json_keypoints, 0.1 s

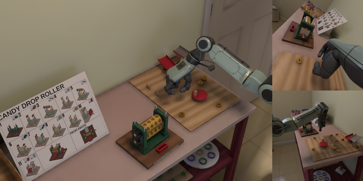R 620 139 104, 0 2 -100, 49 87 1, 10, tips 22 36 129, 23 78 131, 8 52 89, -13 48 80. Base. Camera -197 1321 1358, 51 -56 -66, -74 -67 0
{"arm": {"points": [619.6, 136.7, 223.8, 612.1, 125.3, 103.6, 627.0, 151.8, 104.0], "thumb": [22.1, 35.6, 128.6], "index": [23.2, 77.7, 130.7], "middle": [7.9, 52.3, 89.0], "ring": [-13.4, 48.3, 79.7]}, "base": [0.0, 0.0, 0.000]}

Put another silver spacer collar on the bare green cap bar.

{"arm": {"points": [638.2, 95.3, 199.7, 631.2, 82.0, 79.7, 644.7, 109.3, 79.7], "thumb": [22.7, 35.9, 129.0], "index": [23.1, 78.1, 131.0], "middle": [7.9, 52.4, 89.2], "ring": [-13.4, 48.3, 79.9]}}
